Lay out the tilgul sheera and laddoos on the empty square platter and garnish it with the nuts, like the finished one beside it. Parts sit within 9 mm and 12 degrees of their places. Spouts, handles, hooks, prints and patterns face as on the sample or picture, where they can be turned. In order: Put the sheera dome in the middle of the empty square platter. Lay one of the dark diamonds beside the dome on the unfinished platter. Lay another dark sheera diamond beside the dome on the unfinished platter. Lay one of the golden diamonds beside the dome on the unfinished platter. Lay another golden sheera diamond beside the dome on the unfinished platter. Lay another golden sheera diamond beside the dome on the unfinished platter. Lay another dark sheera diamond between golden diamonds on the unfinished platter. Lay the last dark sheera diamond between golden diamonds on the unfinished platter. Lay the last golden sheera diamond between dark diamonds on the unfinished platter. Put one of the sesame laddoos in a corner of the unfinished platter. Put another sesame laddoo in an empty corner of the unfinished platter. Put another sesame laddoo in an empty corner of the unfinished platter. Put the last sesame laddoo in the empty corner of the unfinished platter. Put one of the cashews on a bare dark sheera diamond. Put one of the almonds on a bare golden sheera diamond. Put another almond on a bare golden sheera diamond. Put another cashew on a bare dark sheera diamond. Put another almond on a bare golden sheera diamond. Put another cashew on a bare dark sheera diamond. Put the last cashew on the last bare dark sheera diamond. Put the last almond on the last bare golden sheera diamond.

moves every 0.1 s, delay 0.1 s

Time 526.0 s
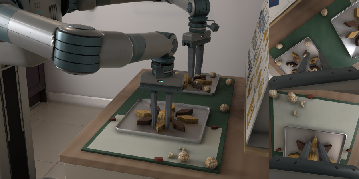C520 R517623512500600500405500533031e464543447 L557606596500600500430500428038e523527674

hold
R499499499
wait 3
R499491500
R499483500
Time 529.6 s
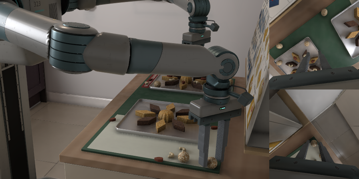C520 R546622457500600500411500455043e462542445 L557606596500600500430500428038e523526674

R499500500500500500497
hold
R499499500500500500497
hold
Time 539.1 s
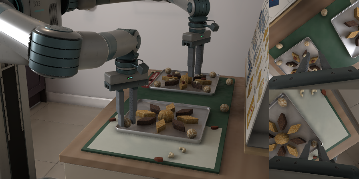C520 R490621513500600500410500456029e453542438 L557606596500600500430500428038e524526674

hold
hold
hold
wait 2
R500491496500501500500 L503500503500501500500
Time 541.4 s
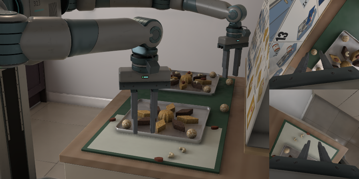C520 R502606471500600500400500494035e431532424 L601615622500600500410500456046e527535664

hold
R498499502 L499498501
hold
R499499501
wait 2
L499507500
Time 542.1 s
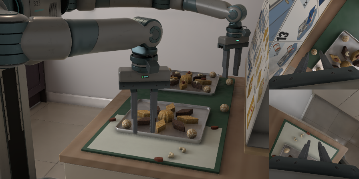C520 R502606471500600500400500494035e431532424 L601615622500600500410500456046e527535664

L499514500500499500500
L499518500
L499516500500499500497
L498511500
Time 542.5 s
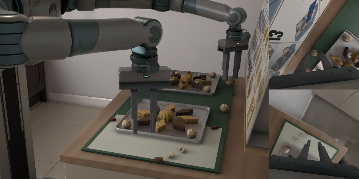C520 R502606471500600500400500494035e431532424 L601619622500600500410500455046e527537663

L498506500500500500497
hold
L499500500500500500497
hold
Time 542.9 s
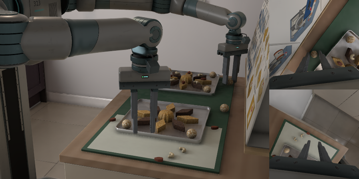C520 R502606471500600500400500494035e431532424 L601623622500600500411500455040e527539662

L499499501500500500497
hold
L499499501500500500497
hold
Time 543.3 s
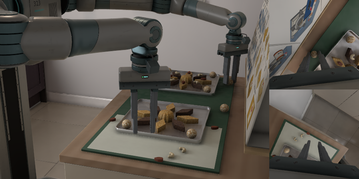C520 R502606471500600500400500494035e431532424 L601623622500600500411500455034e527539662

L499499500500500500497
L498497499
L496489496
L492481489
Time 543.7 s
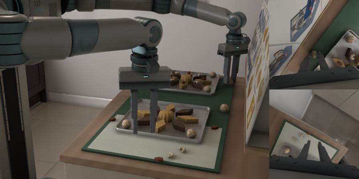C520 R502606471500600500400500494035e431532424 L601623622500600500411500455029e527539662

L484475475500500499497
Re502501500 L476476461e502485495
L470483450e503488490
L467492444e506493481
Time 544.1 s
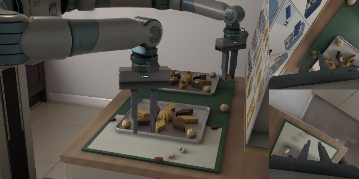C520 R502606471500600500400500494035e431532424 L595615612501600501411501455029e527535663

L466497441499501501500e506498478
L465499441e507499474
L465499442
L465499442
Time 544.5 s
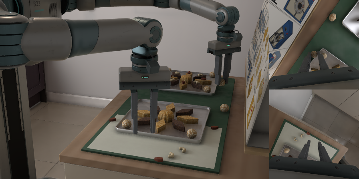C520 R502606471500600500400500494035e431533424 L583614591500600500410500456029e529532658

L465499442
L466499442e506501462
L466499442e505500459
L466498442e503500458
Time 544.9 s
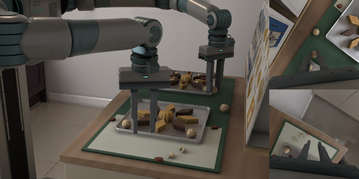C520 R502606471500600500400500494035e431532424 L571614570500600500410500456029e530532647

L466499444e502501456
L469499449
L476499461
L484499474
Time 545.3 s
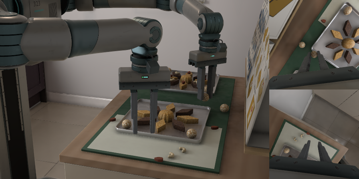C520 R502606471500600500400500494035e431533424 L559614550500600500410500456029e531532632

L492501488
L497504496
L499509500
L499512501
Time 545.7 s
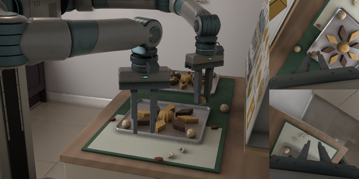C520 R502606471500600500400500494035e431533424 L556615546500600500410500456029e531532626

L499509501
L499504501
hold
hold
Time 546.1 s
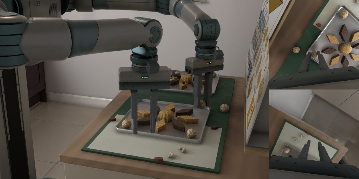C520 R502606471500600500400500494035e431533424 L556618545500600500410500456029e531535626

hold
hold
L500499502
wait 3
L499504501
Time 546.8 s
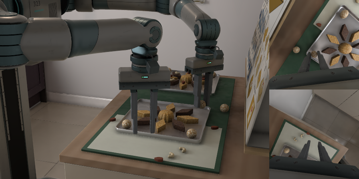C520 R502606471500600500400500494035e431533424 L556618546500600500410500456029e531535626

L499508501
L499510501
L500508501
hold
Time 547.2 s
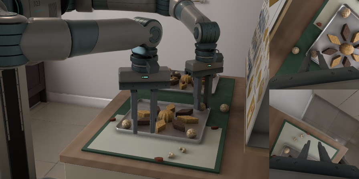C520 R502606471500600500400500494035e431533424 L556621546500600500410500456029e531536626

L499502501500500500506
hold
hold
hold
hold
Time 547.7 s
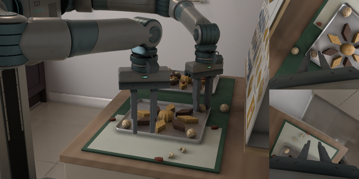C520 R502606471500600500400500494035e431533424 L556622546500600500410500456034e531537626

L499492502
L499484502
Re503501501 L500476501500499500500e500486499
L503476501500498500500e500486498
L515482503500494500500e500491494
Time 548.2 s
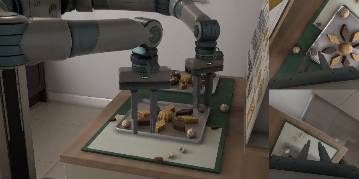C520 R502606471500600500400500494035e431533424 L556618546500600500410500456035e531535626

L528492505500490500511e499499491
L543499507500485500500
L550503508500482500500
L542505507500485499500
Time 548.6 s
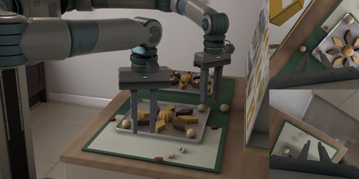C520 R502606471500600500400500494035e431533424 L565614547500600500416500446046e531532624

L527504505500490499500
L512502504500495499500
L504500502
hold
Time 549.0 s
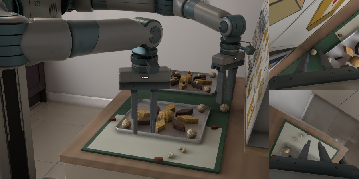C520 R502606471500600500400500494035e431533424 L577615548499600500425500434046e530535619

hold
hold
L499507501
L499514501
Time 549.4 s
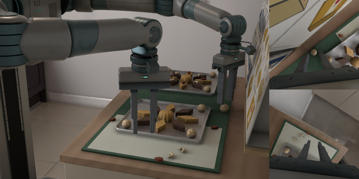C520 R502606471500600500400500494035e431533424 L577615548500600500425500434046e530535618

L499518501
L499516502500500500497
L499511502
L499506502
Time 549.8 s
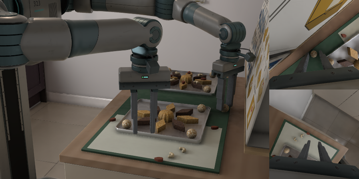C520 R502606471500600500400500494035e431533424 L577622548500600500425500434043e530539618

L499502501500500499497
hold
L499499501499500500497
hold
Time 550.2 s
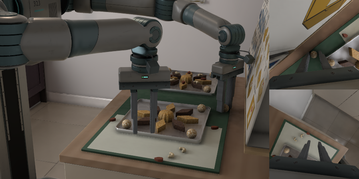C520 R502606471500600500400500494035e431533424 L577623548500600501425501434037e530540618

L499499501500500500497
hold
L499499501500500500497
hold
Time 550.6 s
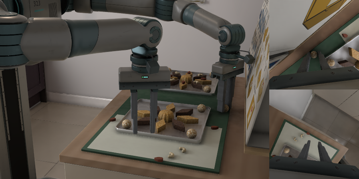C520 R502606471500600500400500494035e431533424 L577623548500600500425500434031e529540618

L499499502500500500497
hold
hold
L499490501
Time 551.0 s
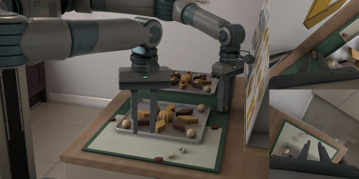C520 R502606471500600500400500494035e431533424 L577623548500600500425500434029e530540618

L497481501e500488500
L489472503499501500500
L477469506500502500500
L461475508500504500500
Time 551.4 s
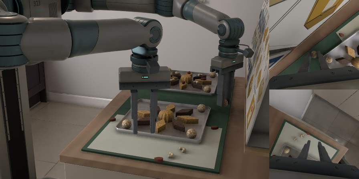C520 R502606471500600500400500494035e431532424 L575616549500600500425500434029e530536620

L448484510500505500500e502487531
L439494512500506501500e501492532
L436497513500507501500e500492529
L435499512500507501500
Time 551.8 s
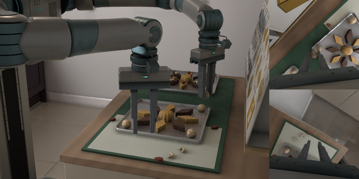C520 R502606471500600500400500494035e431532424 L557611552501600500421501439029e531530631

L435500512500507501500
L435500512500507501500
L436500513500507501500e499499513
L435499513500507501500e499497507
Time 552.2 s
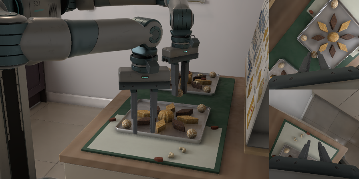C520 R502606471500600500400500494035e431533424 L534611557501600500415501447029e531528640

L437501512500507501500
L442506511500506502500
L452512509500505502500
L468517506
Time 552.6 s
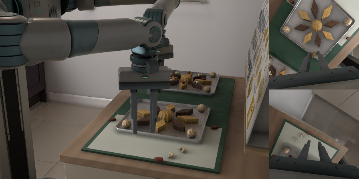C520 R502606471500600500400500494035e431533424 L513612561501600500411501454029e531528643

L482517503
L493512501
hold
L499501501
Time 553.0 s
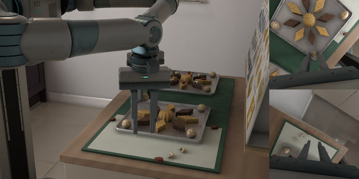C520 R502606471500600500400500494035e431533424 L507618562500600500411500455029e531532642

hold
hold
L500504501500501500500
L500508501
L500510501
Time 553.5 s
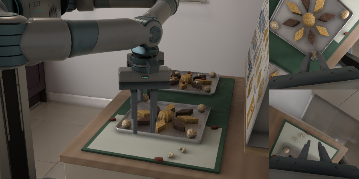C520 R502606471500600500400500494035e431533424 L507619562500600500410500456029e531533642

L500508501
hold
L499502501500500500505
hold
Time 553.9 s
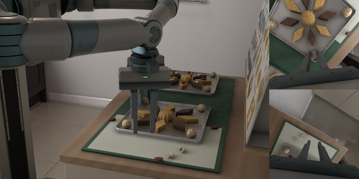C520 R502606471500600500400500494035e431533424 L507622562500600500410500456029e531535641

hold
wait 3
R503502501500503500500 L500490501
R508506501500506500497 L500480502e500486502
R520513500500513500500 L500467506500501499500e499476506
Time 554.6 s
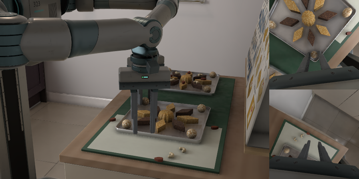C520 R502606471500600500400500495035e431533424 L507621562500600500410500456034e531535641

R532518500500520500500e526510514 L500461514500503499500e498472515
R540522499500525500500e531512518 L501462529500505500500
R541520499500525500500 L504467544500507501500
R531518500499519500500 L505481556500509501500
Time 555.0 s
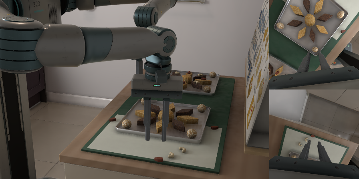C520 R512612470500600501401500517032e439536428 L507609567501600500409501459034e530525647

R520512501499512499500 L505492560500510500500
R509506501 L504500559500510500500
L503504553501509500500e480502555
L502504539501507500500
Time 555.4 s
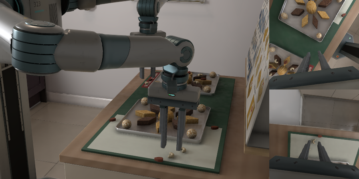C520 R521618470499600500406499534032e446539432 L510604587500600499405500470034e525524670

L501503524
L500502511
hold
hold
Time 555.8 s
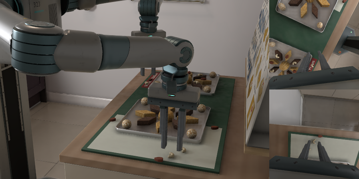C520 R521618470500600500406500535032e446539432 L511606598500600500403500476034e520524681

hold
R499499500
hold
hold
R499500499 L499499499
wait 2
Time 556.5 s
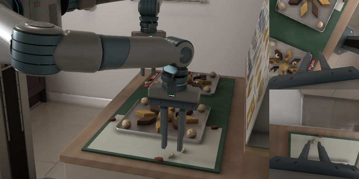C520 R521618470500600500406500534032e446539432 L511606598500600500403500475034e520524681

hold
hold
R499504500500501500500
R499510499
R499513499500501500500
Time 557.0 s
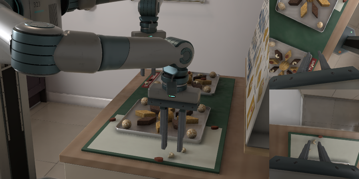C520 R521619469500600500406500535032e446539432 L511606598500600500403500475034e520524681

R499512500
R499508501
R499505501500501500497
R499503500
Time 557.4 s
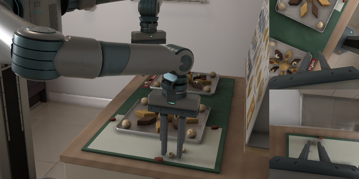C520 R521623469500600500407500536032e446542432 L511606598500600500403500475034e520524681

R499501500500500500497
hold
R499499500500500499497
hold
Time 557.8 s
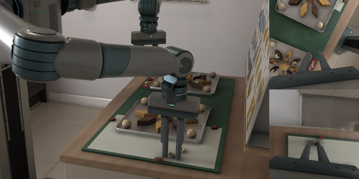C520 R521624469500600500407500536026e446542432 L511606598500600500403500475034e520524681

R499499501500500500497
hold
R499499501500500500497
R499499500
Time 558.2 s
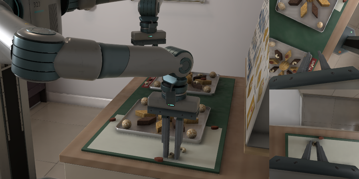C520 R521624469500600500407500536020e446542432 L511606598500600500403500475034e520524681

R499497501500500500497
R498490505500502500500
R495481514500506500500
R490473531500513500500
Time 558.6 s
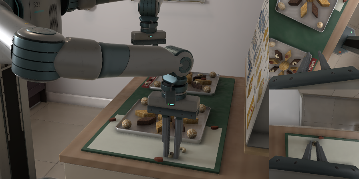C520 R521624470500600500407500537018e446542432 L511606598500600500403500475034e520524681

R485470547500519500500
R481476561500524500500e518490513
R479487568500527500500e522495517
R478496570500529501500e527500522
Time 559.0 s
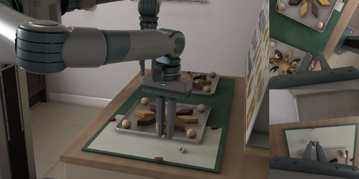C520 R517614484501600500417500555017e449538434 L511606598500600500403500475034e520524681

R478500569501529501500e529503525
R479503565501528500500e528507526
R481503558501525500500
R485503543501518500500
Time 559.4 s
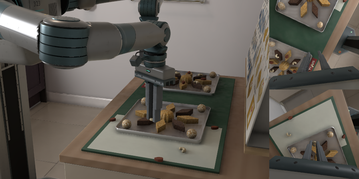C520 R510614509500600500441500581017e459538442 L511606598500600500403500475034e520524681

R490503526501511500500
R495502511
hold
hold
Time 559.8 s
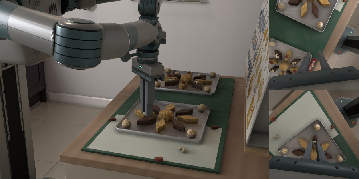C520 R507615521500600500456500590017e464540448 L511606598500600500403500475034e520524681

hold
R499503500
R500508500
R500510500
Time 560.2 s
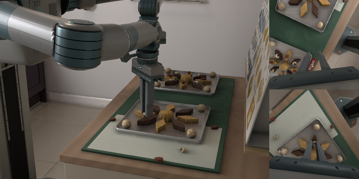C520 R506616521500600500456500590017e464540448 L511606598500600500403500475034e520524681

R500508500
R499504500
R498501500500500500509
hold
